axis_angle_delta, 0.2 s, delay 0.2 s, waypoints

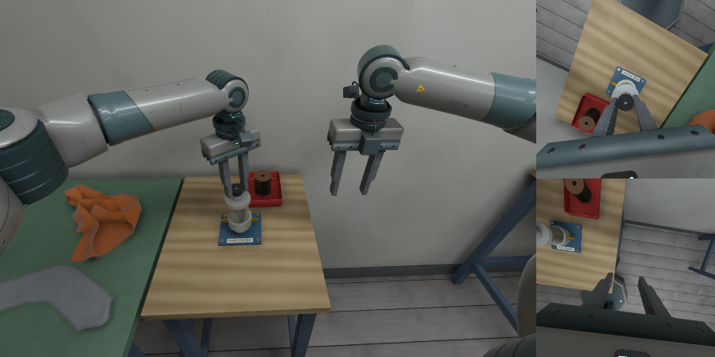R 473 -373 220, 0 0 -100, -34 -94 0, 58. L 630 -148 164, 0 0 -100, -25 97 0, 36. Base. Head -22 39. Camera 135 -36 615, 71 -29 -64, -38 -93 0

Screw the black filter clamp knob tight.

right position: 0.0 0.0 0.0; rotation: 0.46 -0.85 0.26 0.2
left position: -0.1 0.1 0.0; rotation: 0.00 0.00 -1.00 21.0; gripper: 2.5
base: 0.0 0.0 0.0
